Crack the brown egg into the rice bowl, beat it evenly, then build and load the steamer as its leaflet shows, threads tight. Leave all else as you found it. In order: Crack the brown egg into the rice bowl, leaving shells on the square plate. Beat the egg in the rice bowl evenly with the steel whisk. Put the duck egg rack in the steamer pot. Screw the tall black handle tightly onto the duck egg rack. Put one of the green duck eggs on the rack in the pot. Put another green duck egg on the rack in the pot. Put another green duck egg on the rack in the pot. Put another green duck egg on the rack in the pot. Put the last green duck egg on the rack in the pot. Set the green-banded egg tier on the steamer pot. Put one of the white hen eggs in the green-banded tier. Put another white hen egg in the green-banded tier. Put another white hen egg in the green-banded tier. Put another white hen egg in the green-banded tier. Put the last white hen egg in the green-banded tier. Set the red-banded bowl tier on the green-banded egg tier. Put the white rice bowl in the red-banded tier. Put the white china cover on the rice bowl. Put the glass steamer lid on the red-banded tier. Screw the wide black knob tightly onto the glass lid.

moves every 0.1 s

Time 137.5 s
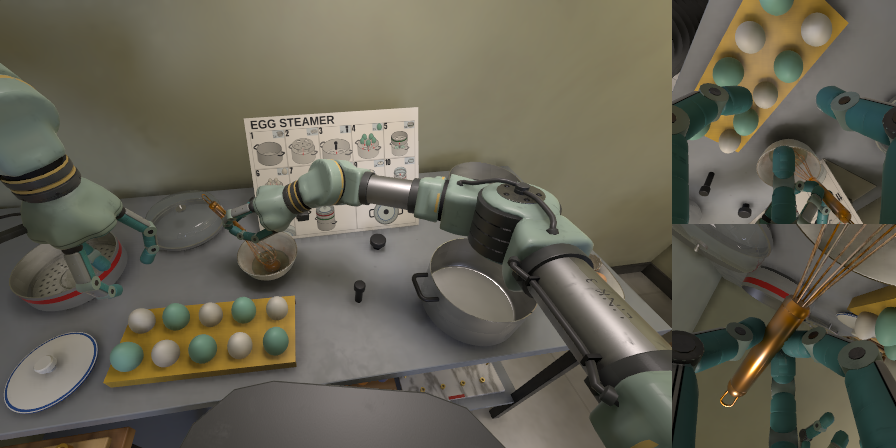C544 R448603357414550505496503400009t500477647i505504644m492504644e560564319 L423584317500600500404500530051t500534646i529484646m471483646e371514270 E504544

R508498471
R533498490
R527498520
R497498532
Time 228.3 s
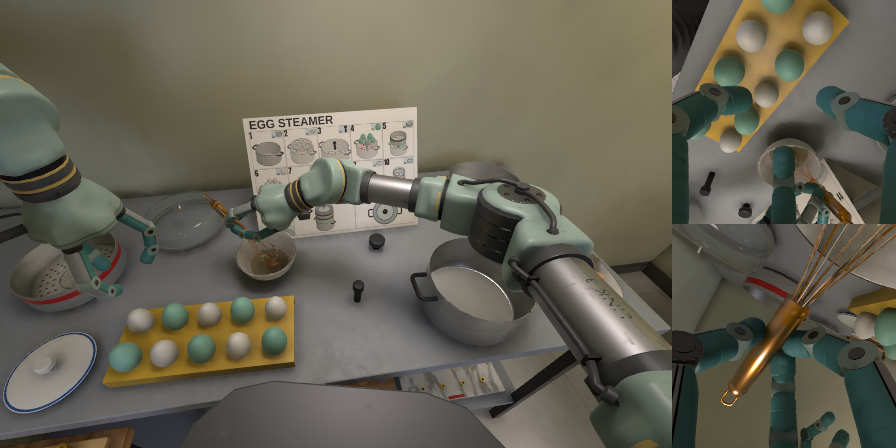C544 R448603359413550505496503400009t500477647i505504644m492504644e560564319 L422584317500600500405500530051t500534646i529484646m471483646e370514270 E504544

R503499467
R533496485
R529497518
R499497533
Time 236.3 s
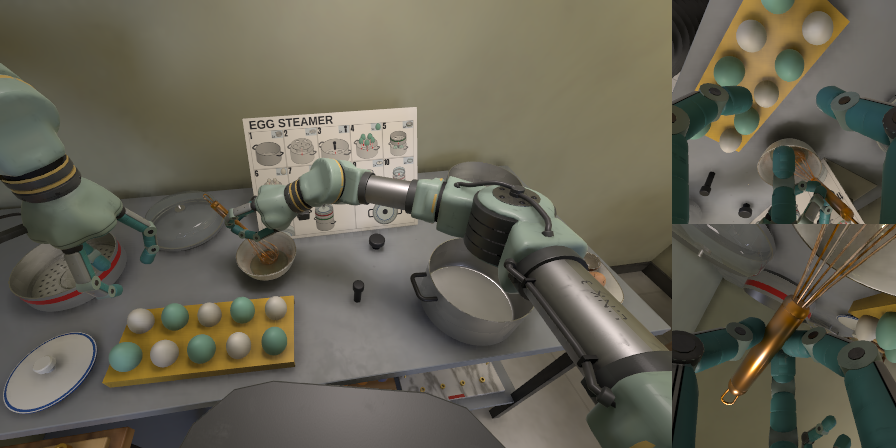C544 R448604360414550505496503400009t500477647i505504644m492504644e559565319 L422584317500600500405500530051t500534646i529484646m471483646e370514270 E504544

R503498468
R534497485
R529497518
R500498532
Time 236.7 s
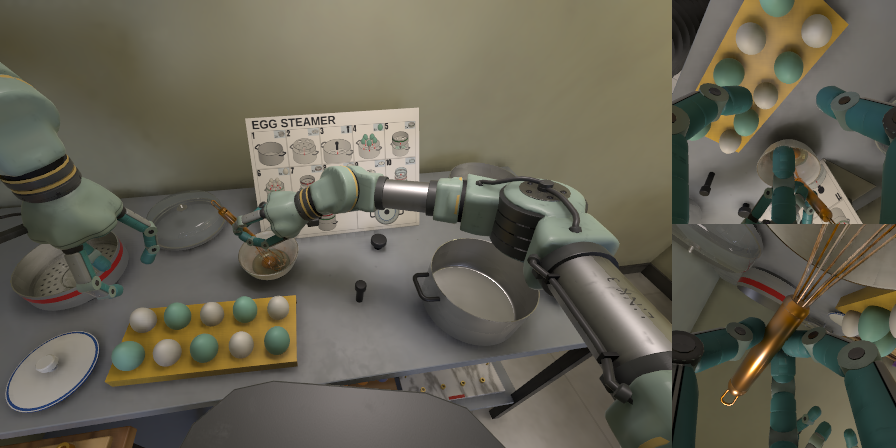C544 R455604356414550506495504400009t500477647i505504644m492504644e568563320 L423584317500600500404500530051t500534646i529484646m471483646e371514271 E504544

R475499511
R474500481
R492499474
R510497490
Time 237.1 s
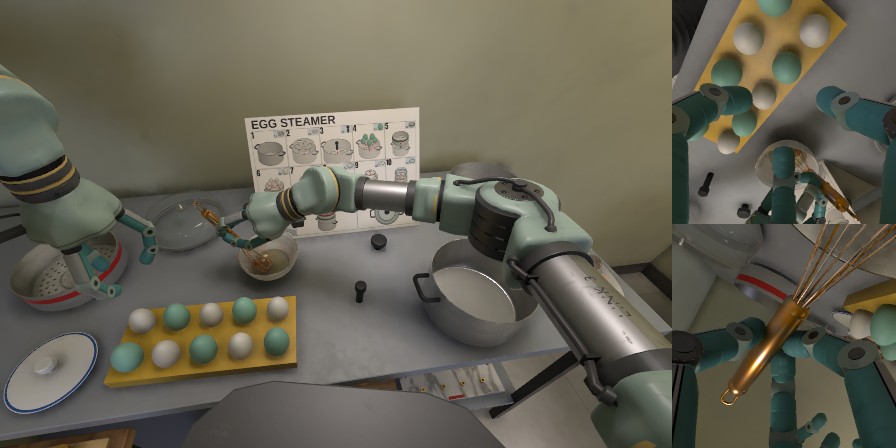C544 R448604355414550505496503400009t500477647i505504644m492504644e561563320 L423584317501600500404501530051t500534646i529484646m471483646e372514270 E504544

R517497504
hold
hold
hold
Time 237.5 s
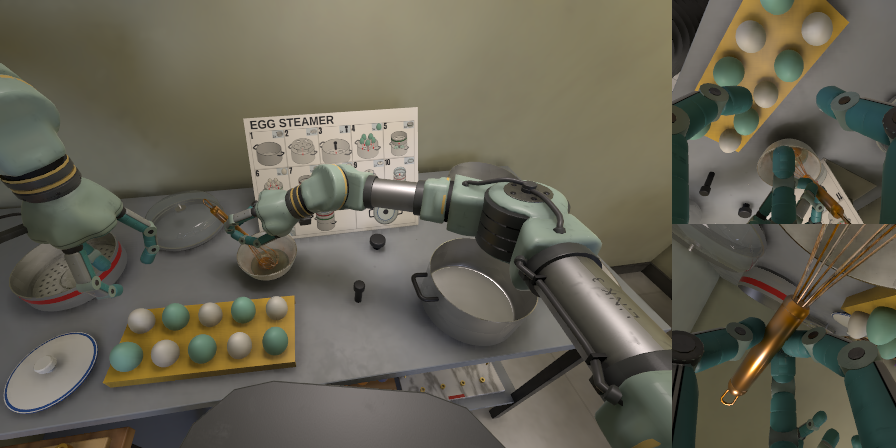C544 R451604357414550505496503400009t500477647i505504644m492504644e562564320 L423584317500600500404500530051t500534646i529484646m471483646e370514270 E504544

hold
hold
hold
hold
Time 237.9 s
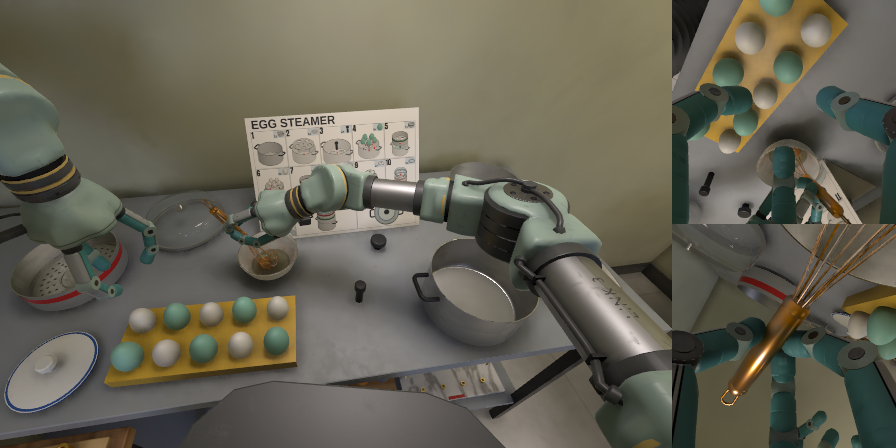C544 R451604357414550505496504400009t500477647i505504644m492504644e563563320 L423584317500600500404500530051t500534646i529484646m471483646e371514270 E504544

hold
hold
hold
hold
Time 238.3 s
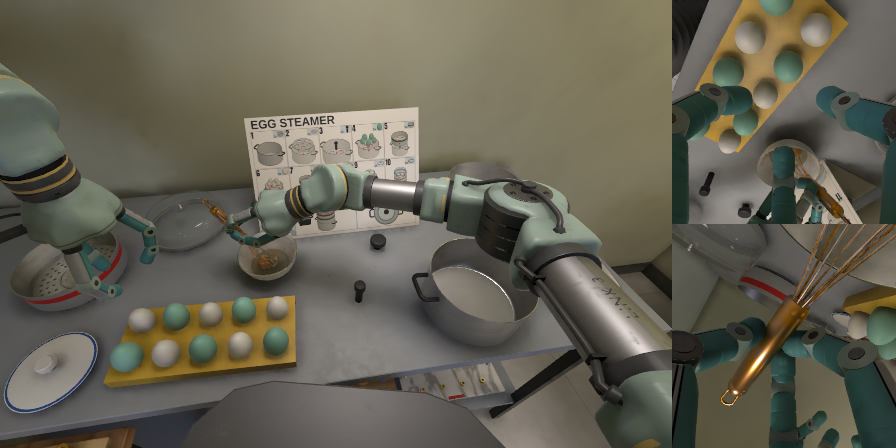C544 R451604357414550505496503400009t500477647i505504644m492504644e563563320 L423584317500600500404500530051t500534646i529484646m471483646e371514270 E504544

hold
R500498509
R497498514
R489498499
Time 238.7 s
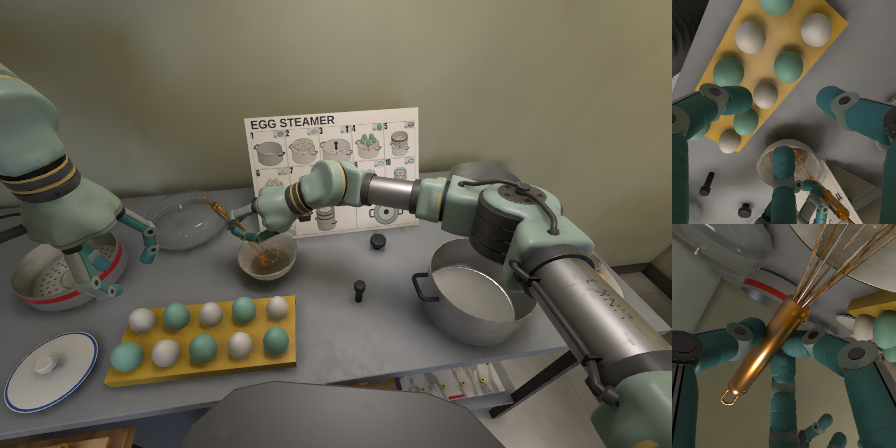C544 R450604360414550505496503400009t500477647i505504644m492504644e561564320 L423584317500600500404500530051t500534646i529484646m471483646e371514270 E504544

R485498475
R508498472
R533498489
R527498520
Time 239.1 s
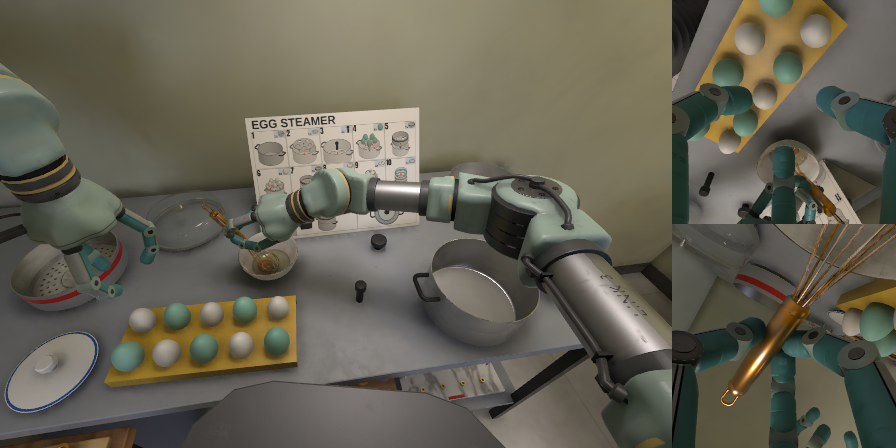C544 R454604354414550506496504400009t500477647i505504644m492504644e566562320 L423584317501600500404501530051t500534646i529484646m471483646e371514271 E504544

R497499532
R471499510
R472499476
R504498468
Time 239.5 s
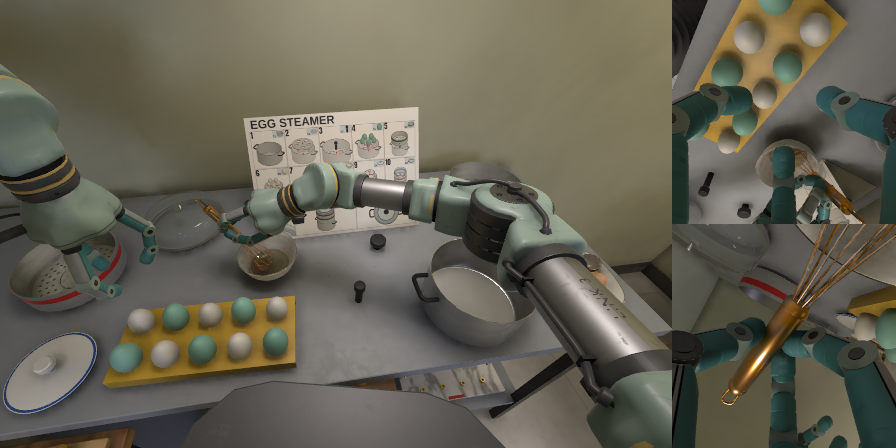C544 R447604355414550505496503400009t500477647i505504644m492504644e559564319 L423584317501600500404501530051t500534646i529484646m471483646e371514270 E504544

R534497485
R528497518
R498498532
R472499510
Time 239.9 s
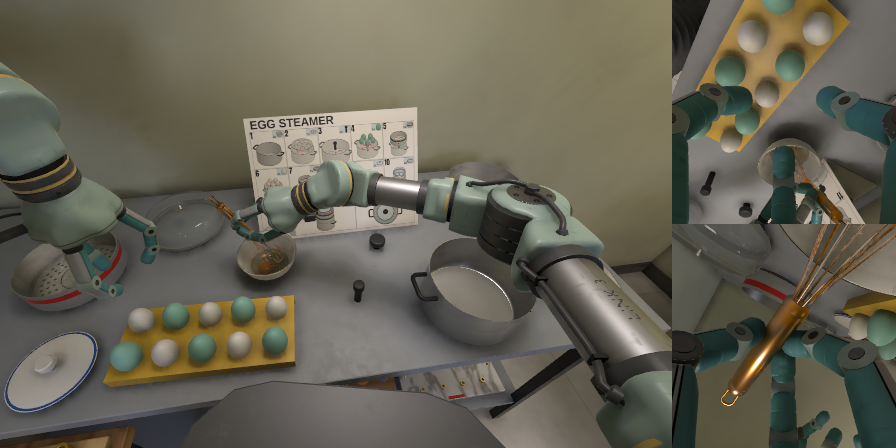C544 R453604360414550506496504400009t500477647i505504644m492504644e563564320 L423583317500600500404500530051t500534646i529483646m471483646e370514271 E504544

R472500477
R503499467
R533497485
R529497518
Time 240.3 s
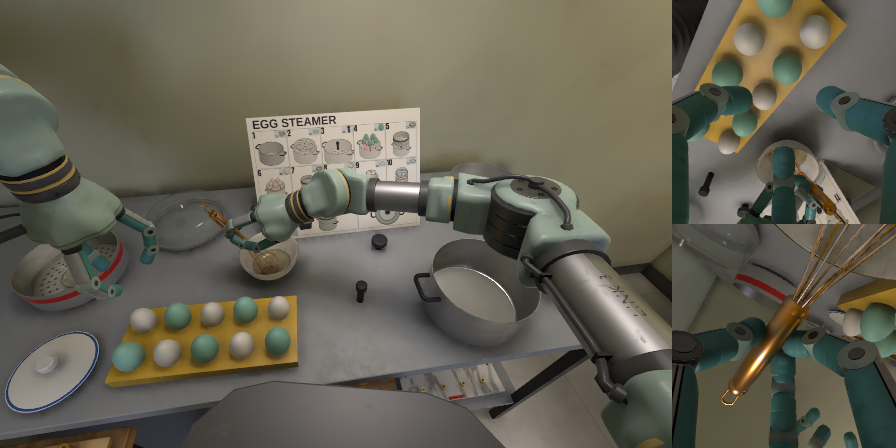C544 R454604354414550506496504400009t500477647i505504644m492504644e566562320 L423584317501600500404501530051t500534646i529484646m471483646e372514271 E504544

R499498532
R472499510
R471499477
R503498468
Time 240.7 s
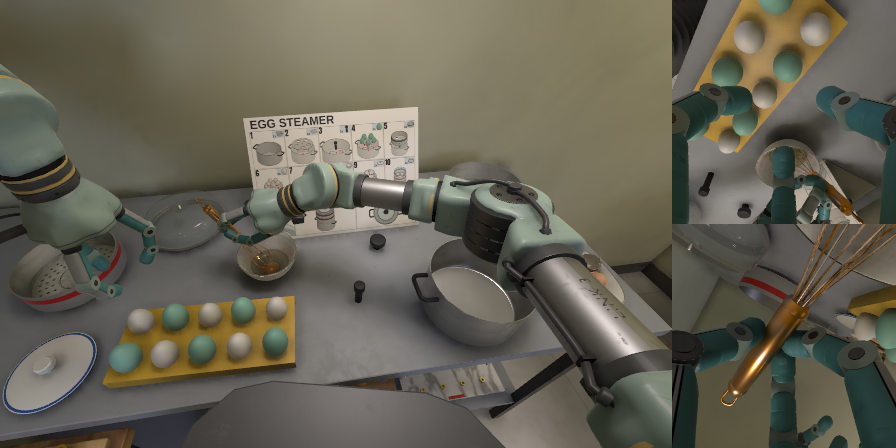C544 R446604355414550505496503400009t500477647i505504644m492504644e559564319 L422584317500600500404501530051t500534646i529484646m471483646e371514270 E504544

R533497485
R529497518
R499499532
R473499510
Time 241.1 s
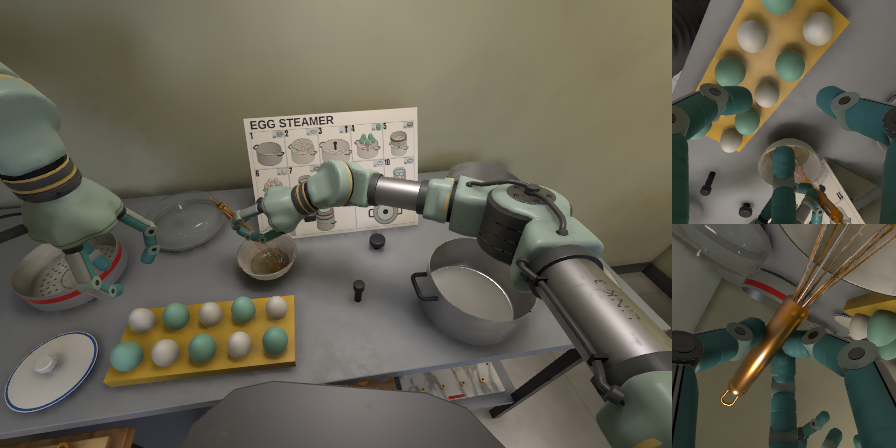C544 R453604360414550506496504400009t500477647i505504644m492504644e563564320 L423583317500600500404500530051t500534646i529483646m471483646e370514271 E504544

R471500477
R503498467
R533497484
R529497518
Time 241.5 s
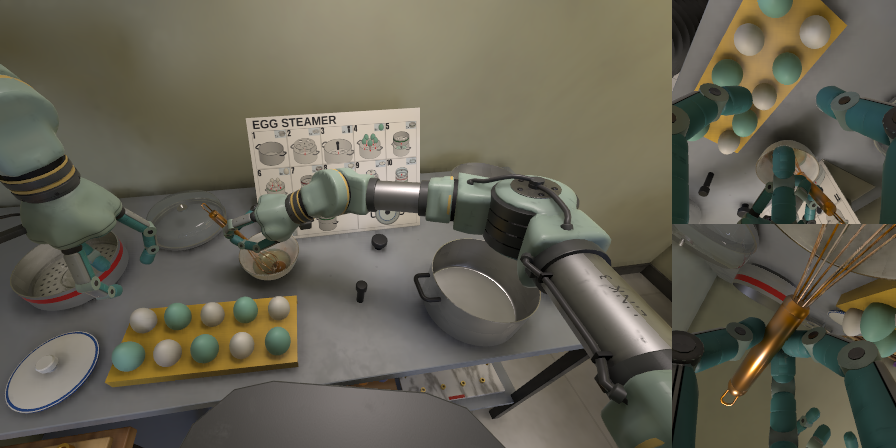C544 R454604354414550506496504400009t500477647i505504644m492504644e566562320 L423584317501600500404501530051t500534646i529484646m471483646e372514270 E504544

R499498533
R472499510
R471499477
R503499467
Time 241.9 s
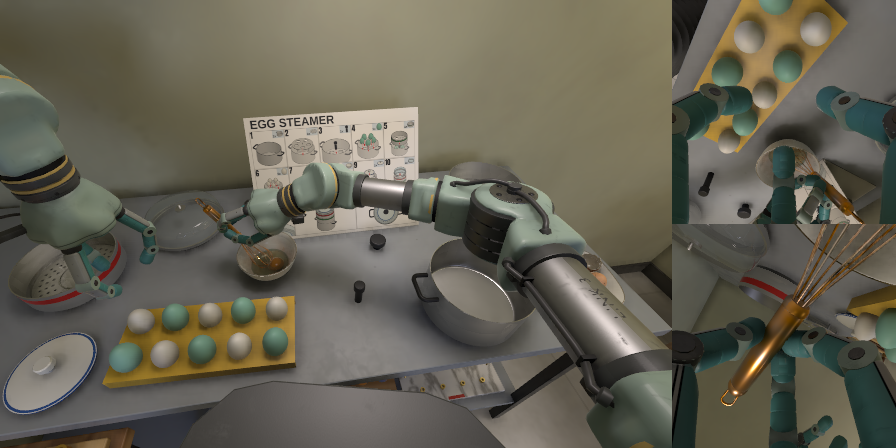C544 R447604358414550505496503400009t500477647i505504644m492504644e558564319 L422584317500600500404500530051t500534646i529484646m471483646e371514270 E504544

R533497485
R529497518
R499498532
R473499510
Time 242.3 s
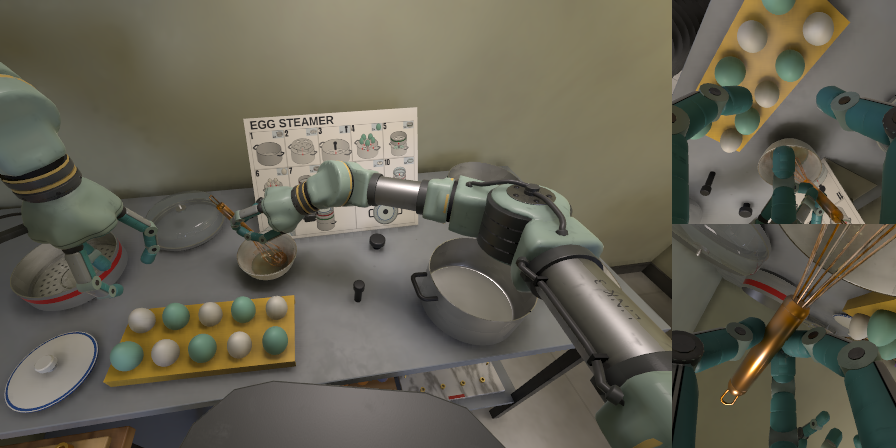C544 R451604361413550505496503400009t500477647i505504644m492504644e563564320 L422584317500600500405500530051t500534646i529483646m471483646e370514271 E504544

R471500477
R503498468
R533497485
R529497518
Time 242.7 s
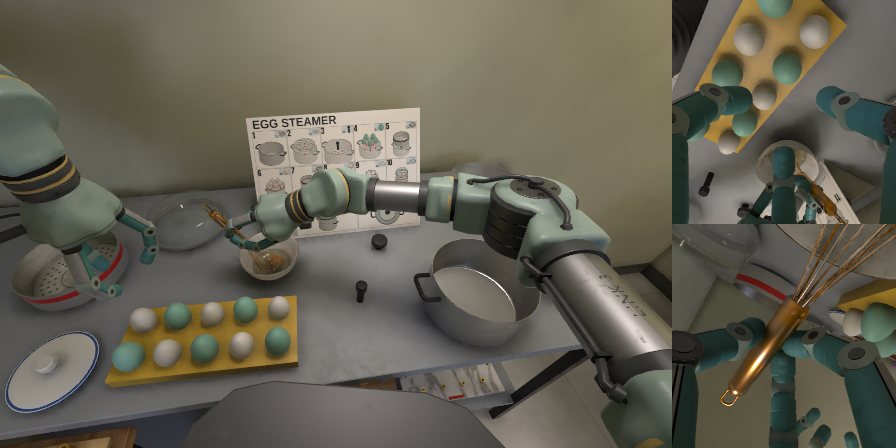C544 R454604354414550506496504400009t500477647i505504644m492504644e566562320 L423584317501600500404501530051t500534646i529484646m471483646e372514270 E504544

R500499532
R475499511
R474499481
R492498474
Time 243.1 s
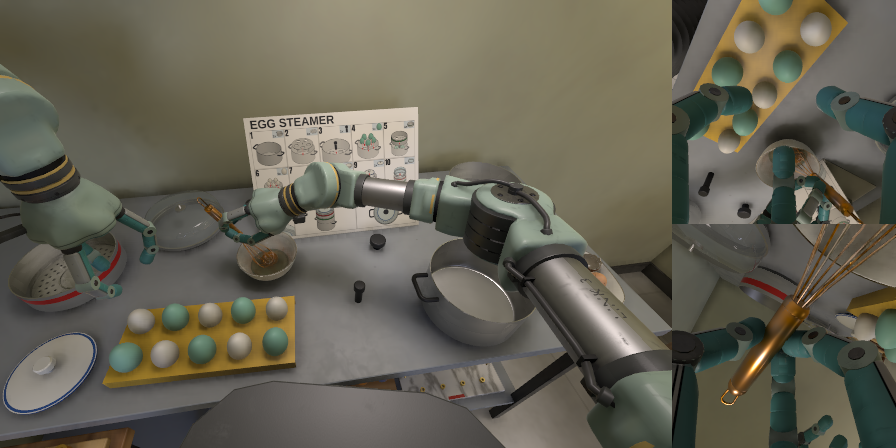C544 R447604356414550505496503400009t500477647i505504644m492504644e559564319 L422584317500600500404501530051t500534646i529484646m471483646e371514270 E504544

R510497490
R517497504
hold
R504499501
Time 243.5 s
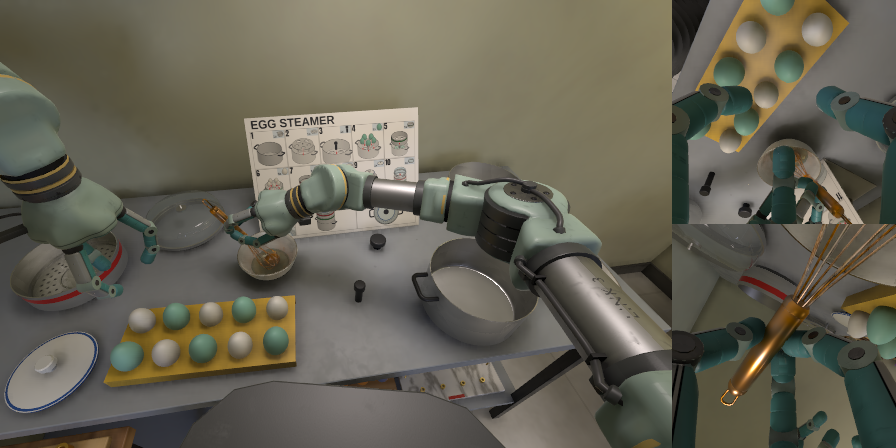C544 R451604357414550505496504400009t500477647i505504644m492504644e563563320 L423584317500600500404500530051t500534646i529484646m471483646e371514271 E504544

hold
hold
hold
hold
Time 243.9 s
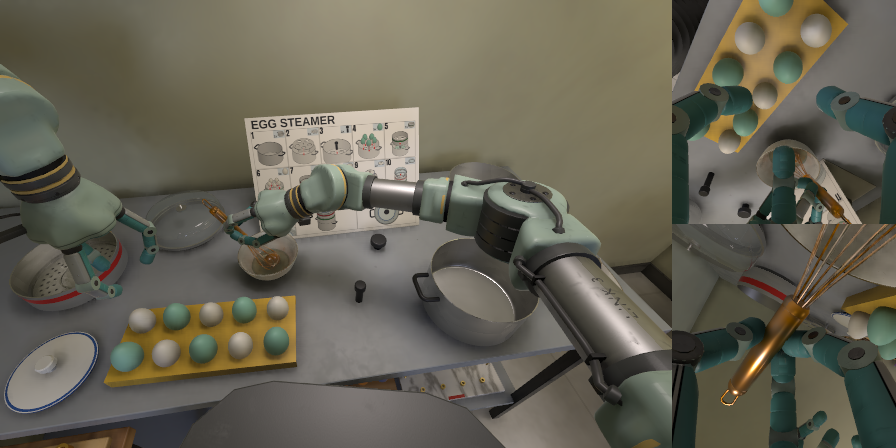C544 R451604357414550505496503400009t500477647i505504644m492504644e563564320 L423584317500600500404500530051t500534646i529484646m471483646e371514270 E504544

hold
hold
hold
hold
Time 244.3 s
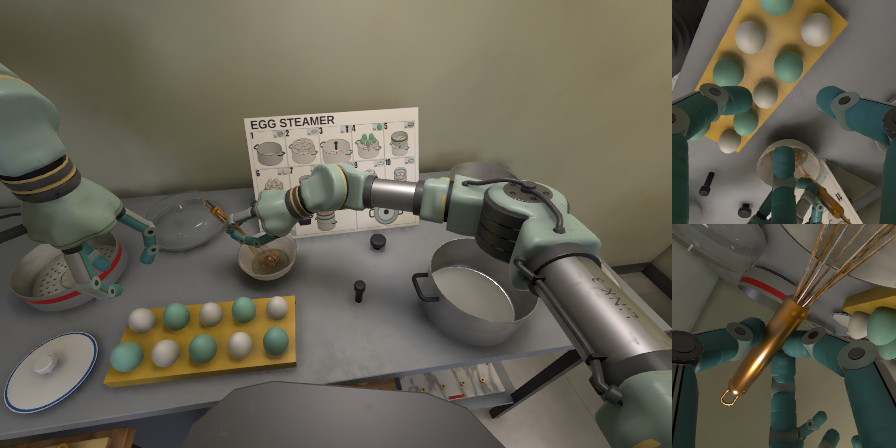C544 R451604357414550505496503400009t500477647i505504644m492504644e563564320 L423584317500600500404500530051t500534646i529484646m471483646e371514270 E504544

hold
hold
hold
hold
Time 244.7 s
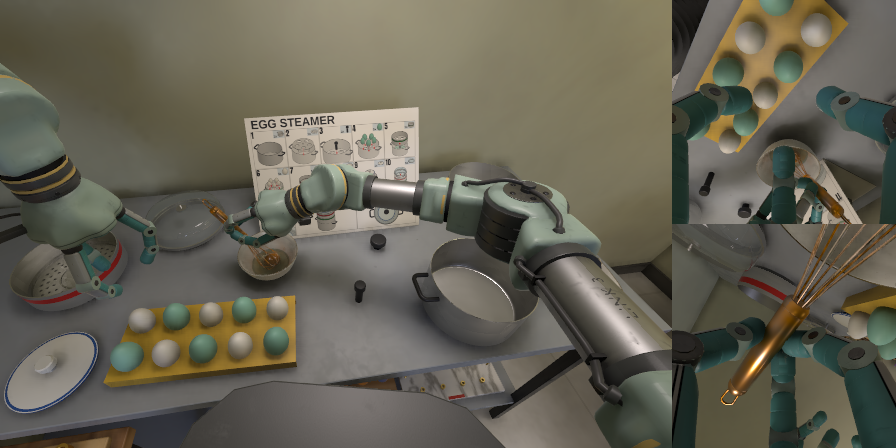C544 R451604357414550505496503400009t500477647i505504644m492504644e563564320 L423584317500600500404500530051t500534646i529484646m471483646e371514270 E504544

hold
hold
hold
hold
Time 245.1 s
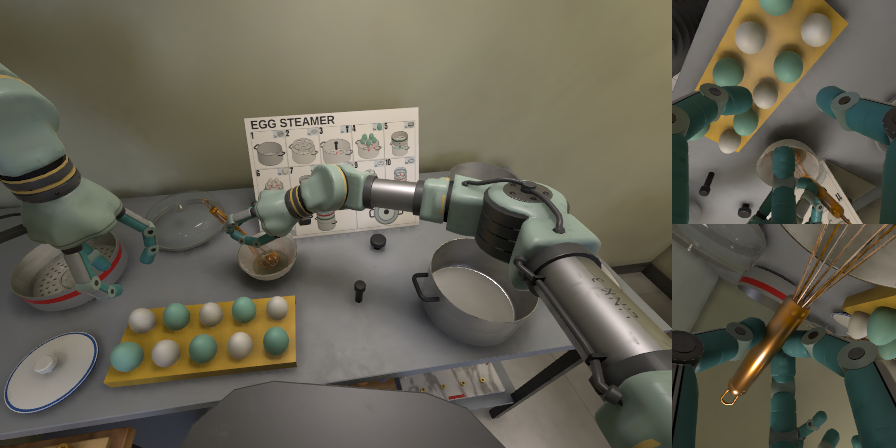C544 R451604357414550505496503400009t500477647i505504644m492504644e563564320 L423584317500600500404500530051t500534646i529484646m471483646e371514270 E504544

hold
R501498508
R501498512
R500498495
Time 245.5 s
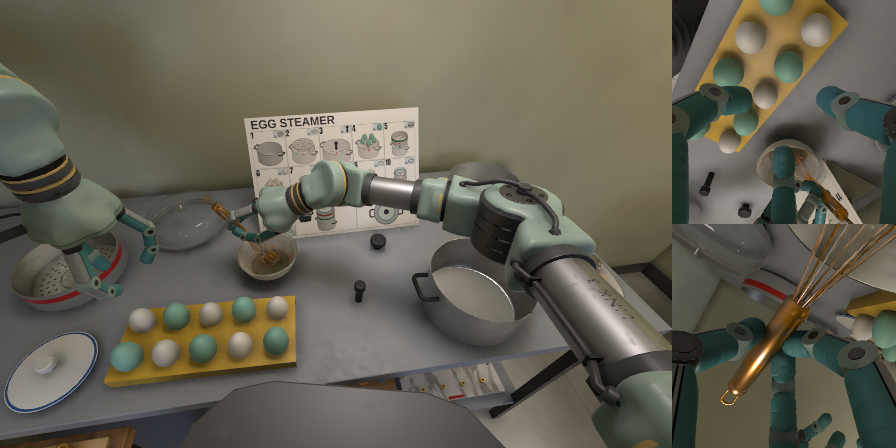C544 R451604359414550505496503400009t500477647i505504644m492504644e561564320 L423584317500600500404500530051t500534646i529484646m471483646e371514270 E504544

R499499473
R501499488
R503498517
R502498510
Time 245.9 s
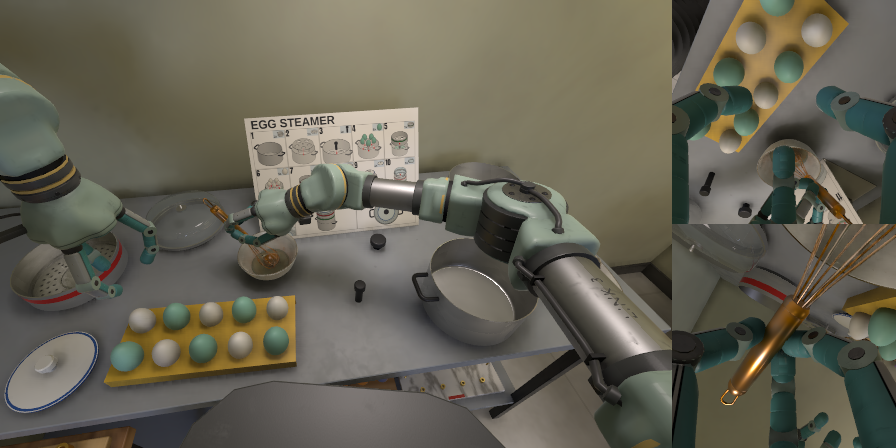C544 R451604359414550506496504400009t500477647i505504644m492504644e562564320 L423584317500600500404500530051t500534646i529484646m471483646e371514271 E504544

R499499481
R500499487
R503497515
R503497510
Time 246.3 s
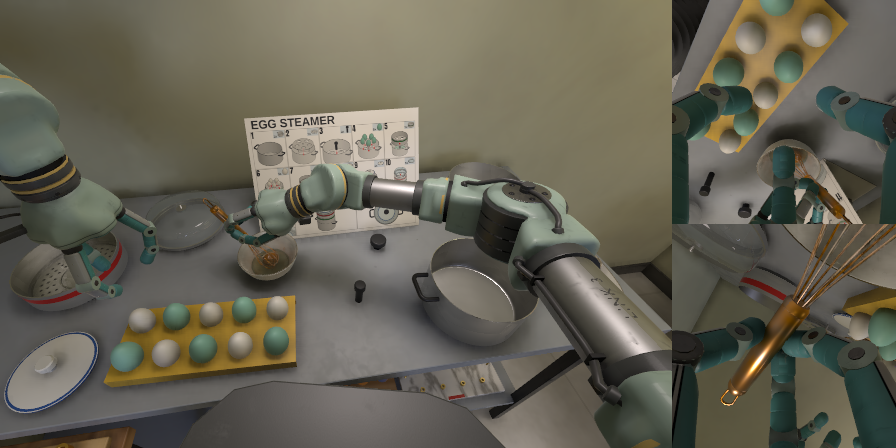C544 R451604359414550506496504400009t500477647i505504644m492504644e562564320 L423584317500600500404500530051t500534646i529484646m471483646e371514271 E504544

R500498481
R500499487
R502498515
R502498509
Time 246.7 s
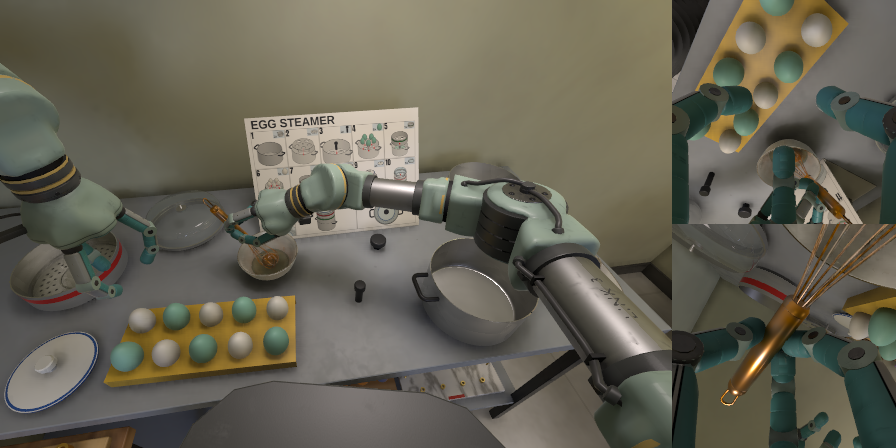C544 R451604359414550506496504400009t500477647i505504644m492504644e562564320 L423584317500600500404500530051t500534646i529484646m471483646e371514271 E504544

R500499481
R500499487
R502497515
R502497510
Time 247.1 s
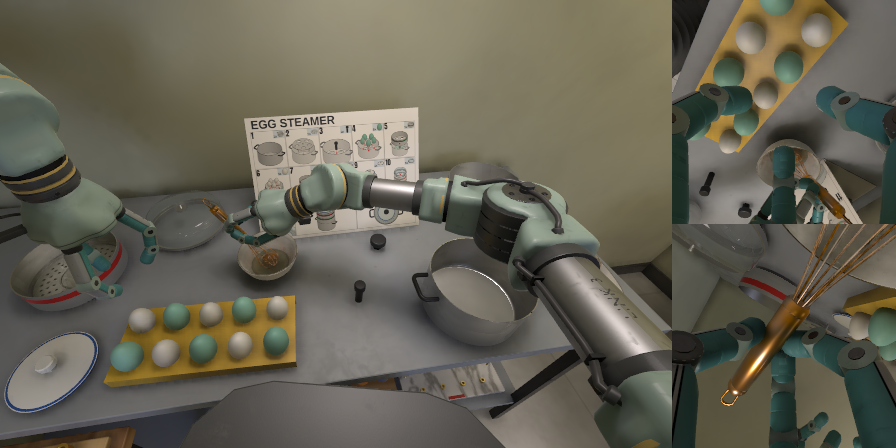C544 R451604359414550506496504400009t500477647i505504644m492504644e562564320 L423584317500600500404500530051t500534646i529484646m471483646e371514271 E504544

R500499481
R500499487
R502498515
R502497510
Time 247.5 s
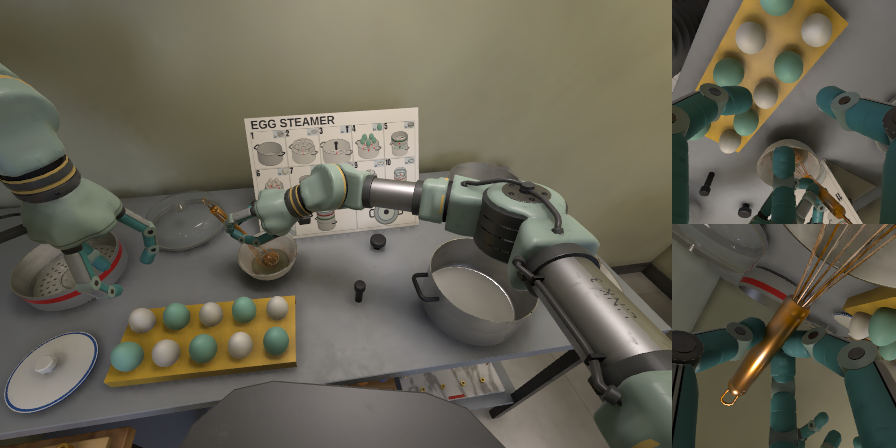C544 R450604357414550506496504400009t500477647i505504644m492504644e562564320 L423584317500600500404500530051t500534646i529484646m471483646e371514271 E504544

R500499481
R500499487
R503498515
R502498510
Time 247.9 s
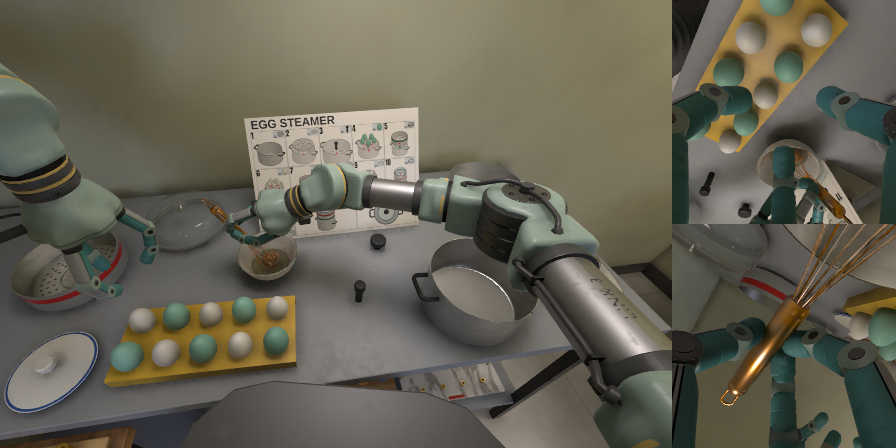C544 R451604359414550506496504400009t500477647i505504644m492504644e562564320 L423584317500600500404500530051t500534646i529484646m471483646e371514271 E504544

R500499481
R500499487
R503497515
R502497509
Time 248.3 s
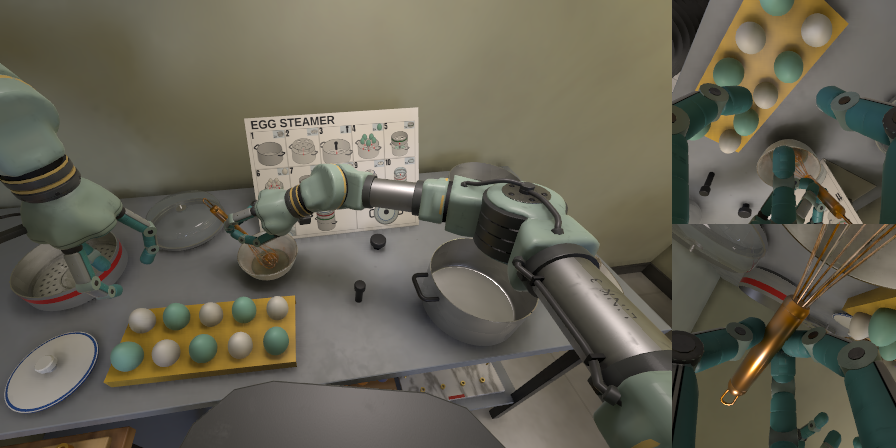C544 R451604359414550506496504400009t500477647i505504644m492504644e562564320 L423584317500600500404500530051t500534646i529484646m471483646e371514271 E504544

R500498481
R500499487
R503498515
R502498509
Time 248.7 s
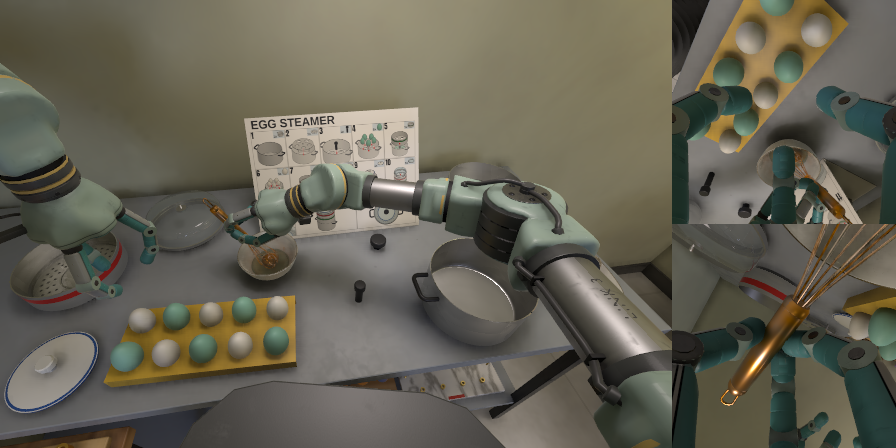C544 R451604359414550506496504400009t500477647i505504644m492504644e562564320 L423584317500600500404500530051t500534646i529484646m471483646e371514271 E504544

R500499481
R500499488
R503498515
R502497509
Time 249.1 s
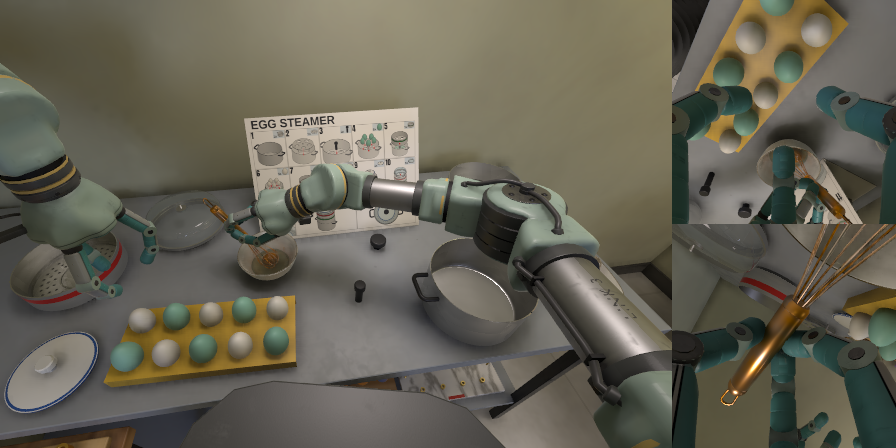C544 R451604359414550506496504400009t500477647i505504644m492504644e562564320 L423584317500600500404500530051t500534646i529484646m471483646e371514271 E504544

R500498481
R500498488
R502498515
R502498509
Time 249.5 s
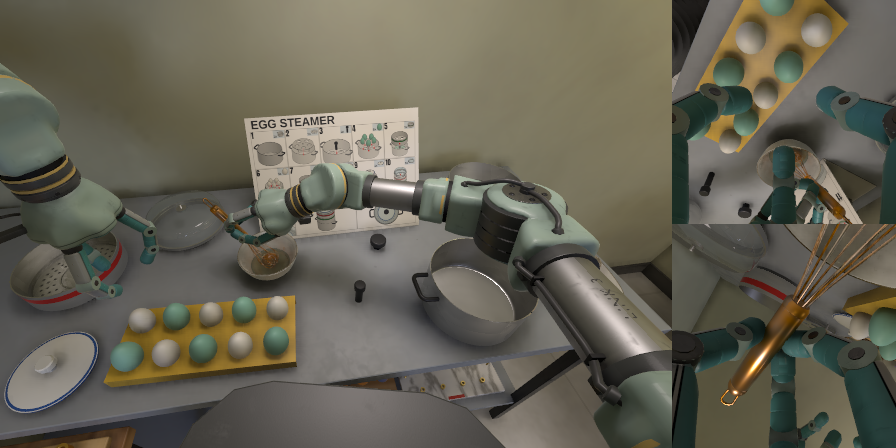C544 R451604359414550506496504400009t500477647i505504644m492504644e562564320 L423584317500600500404500530051t500534646i529484646m471483646e371514271 E504544

R500499480
R500499485
R502498513
R503498519
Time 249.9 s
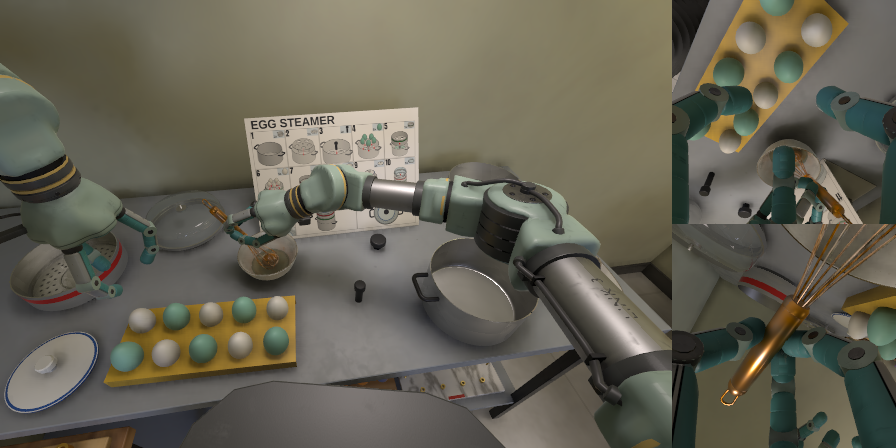C544 R451604359414550506496504400009t500477647i505504644m492504644e562564320 L423584317500600500404500530051t500534646i529484646m471483646e371514271 E504544

R501499501
R500499487
hold
hold
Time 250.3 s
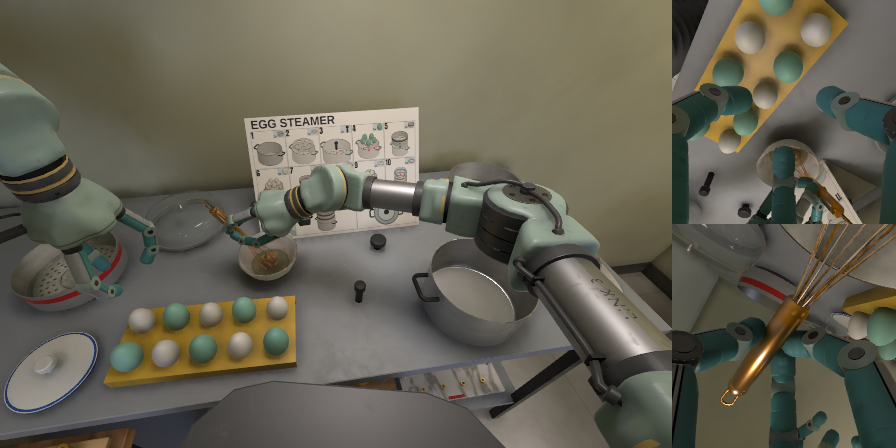C544 R450604357414550505496503400009t500477647i505504644m492504644e563564320 L423584317500600500404500530051t500534646i529484646m471483646e371514270 E504544

hold
hold
R501498499
hold
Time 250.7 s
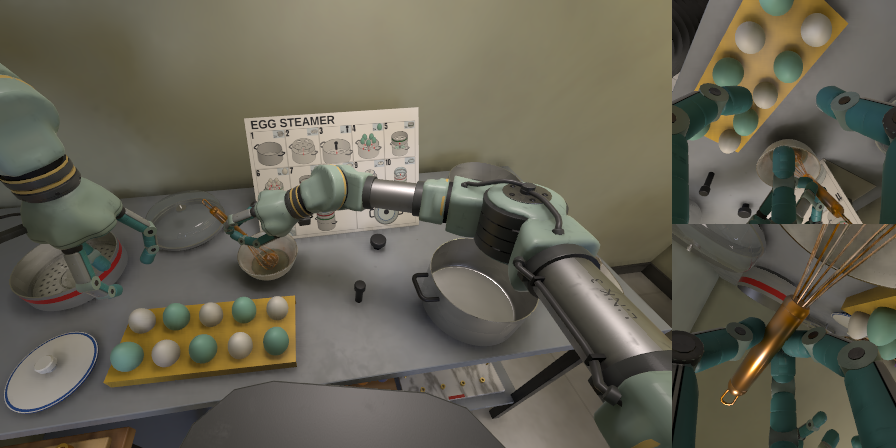C544 R451604357414550505496503400009t500477647i505504644m492504644e563564319 L423584317500600500404500530051t500534646i529484646m471483646e371514270 E504544

R501498499
hold
hold
hold
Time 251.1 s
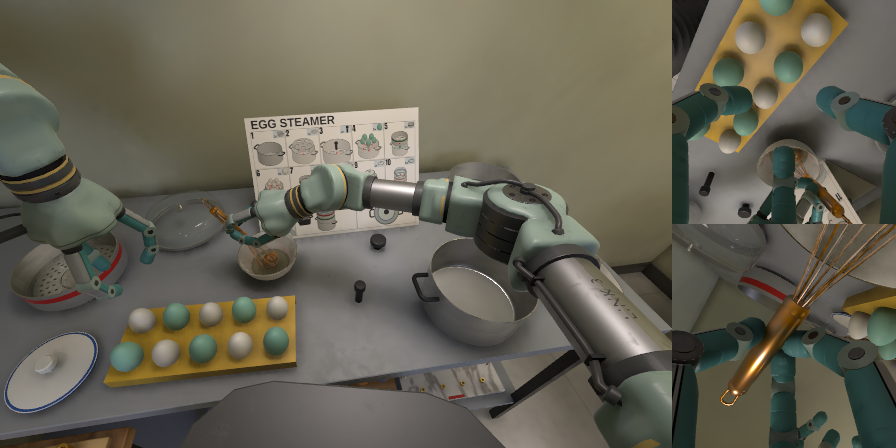C544 R451604357414550505496503400009t500477647i505504644m492504644e563564320 L423584317500600500404500530051t500534646i529484646m471483646e371514270 E504544

hold
hold
hold
hold
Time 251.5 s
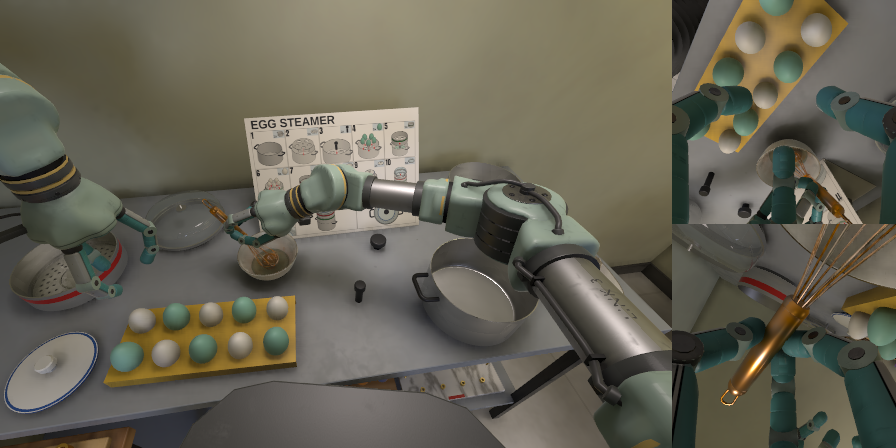C544 R450604357414550505496503400009t500477647i505504644m492504644e563564320 L423584317500600500404500530051t500534646i529484646m471483646e371514270 E504544

hold
hold
hold
hold
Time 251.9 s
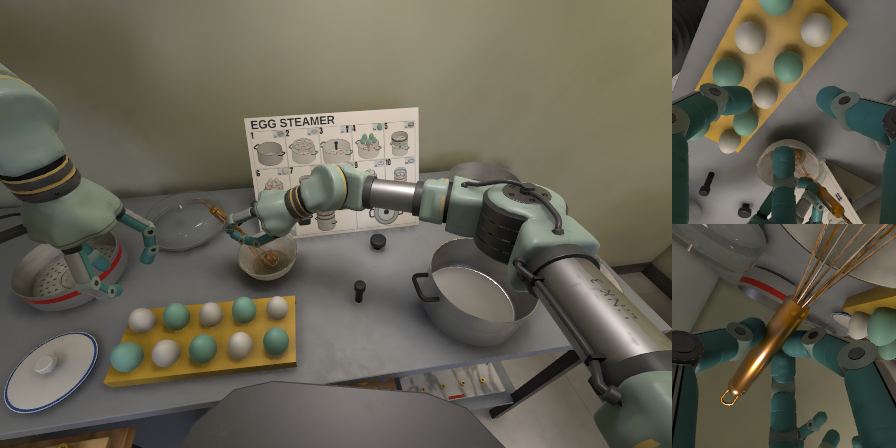C544 R450604357414550505496503400009t500477647i505504644m492504644e563564320 L423584317500600500404500530051t500534646i529484646m471483646e371514270 E504544

R499498511
R496498517
R486498498
R483499470
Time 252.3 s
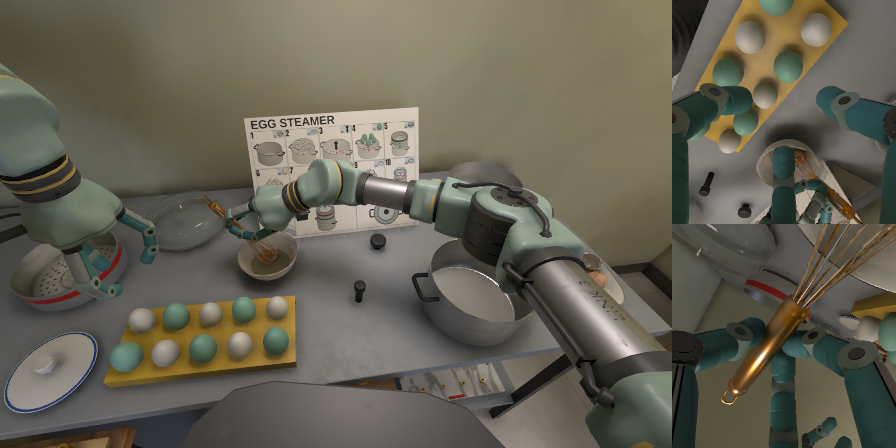C544 R448604359414550505496503400009t500477647i505504644m492504644e559565319 L423584317500600500404500530051t500534646i529484646m471483646e371514270 E504544

R509498467
R539498487
R534498520
R501498539
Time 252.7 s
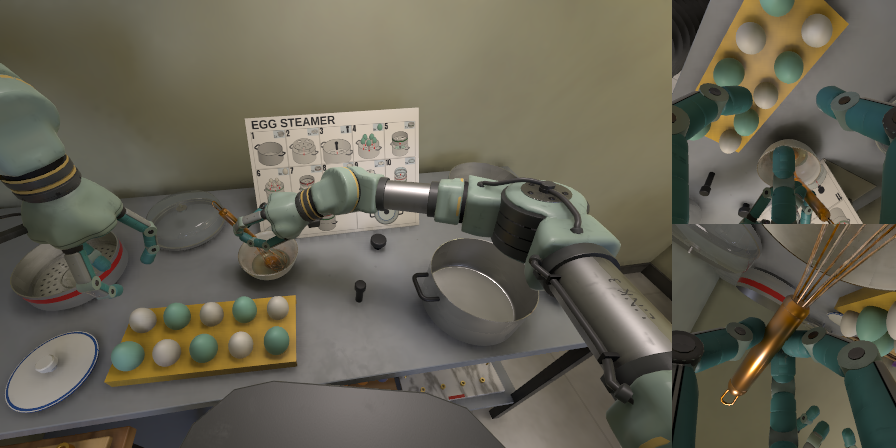C544 R455604357414550506495504400009t500477647i505504644m492504644e568563320 L423584317500600500404500530051t500534646i529484646m471483646e371514271 E504544

R471499522
R463499481
R490499460
R531496471
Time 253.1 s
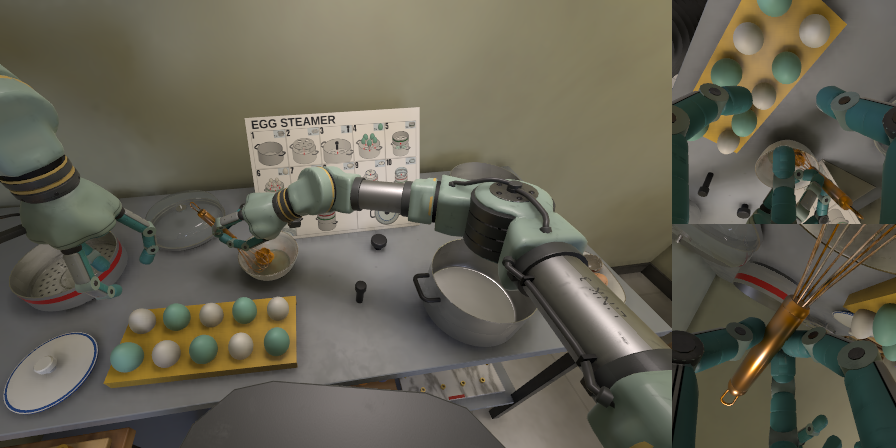C544 R447605353414550505496503400009t500477647i505504644m492504644e560563319 L423584317501600500404501530051t500534646i529484646m471483646e372514270 E504544

R543497505
R517498533
R480500534
R463500499
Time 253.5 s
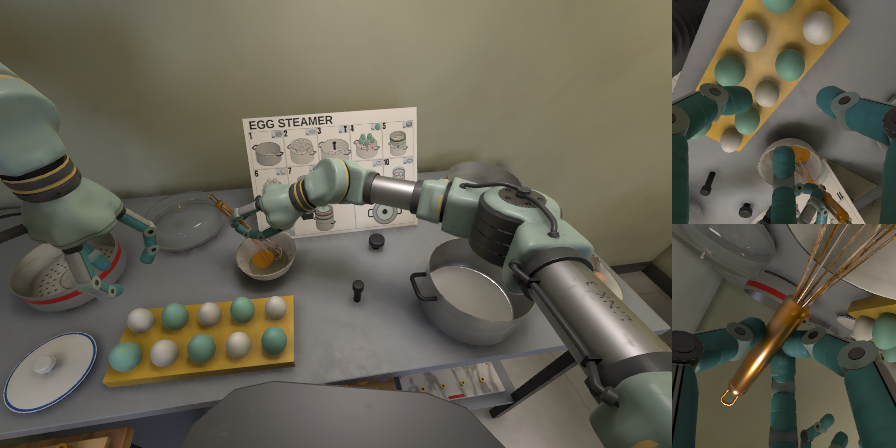C544 R451604362413550505496503400009t500477647i505504644m492504644e560566320 L422584317500600500405500530051t500534646i529483646m471483646e370514271 E504544

R474499466
R515497464
R544496490
R532497523
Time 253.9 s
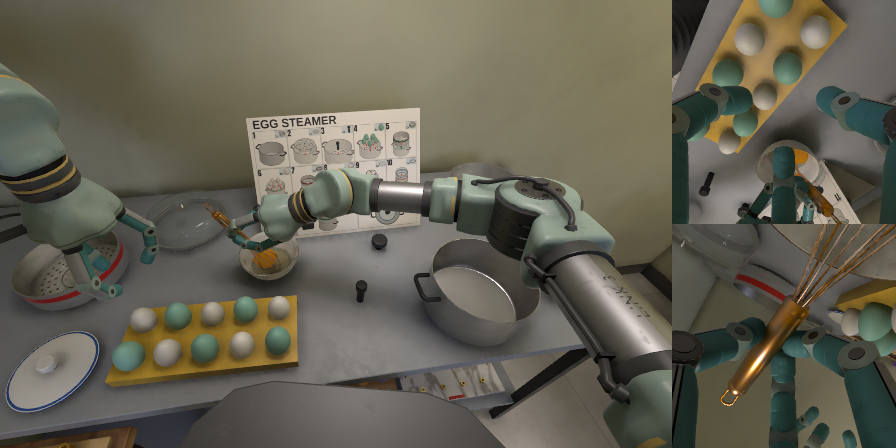C544 R455604355414550506495504400009t500477647i505504644m492504644e567562320 L423584317500600500404500530051t500534646i529484646m471483646e372514271 E504544

R495499539
R466499515
R463500475
R497498460
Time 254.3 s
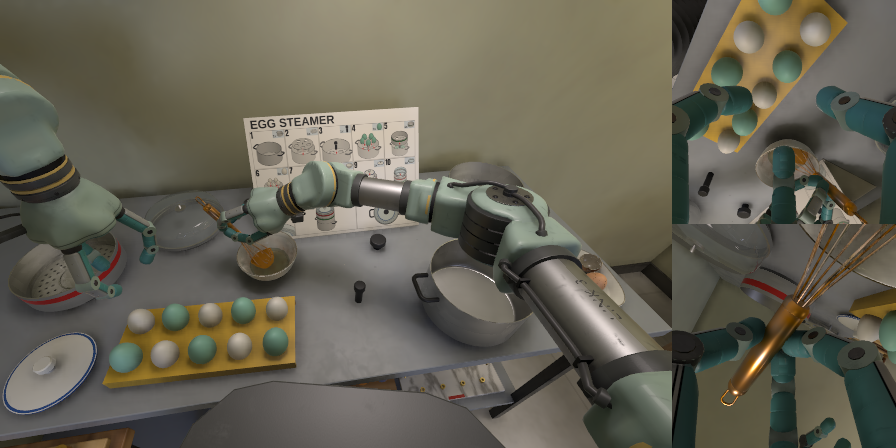C544 R446605356414550505496503400009t500477647i505504644m492504644e558565319 L423584317501600500404501530051t500534646i529484646m471483646e371514270 E504544

R538496476
R541497512
R511499537
R475500529
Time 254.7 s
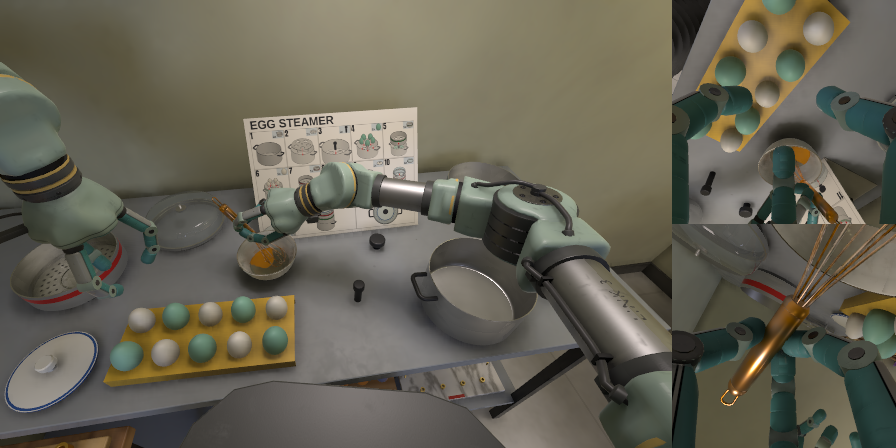C544 R453604361413550506496504400009t500477647i505504644m492504644e564564320 L422583317500600500405500530051t500534646i529483646m471483646e370514271 E504544

R462500491
R481498462
R523497467
R544496497
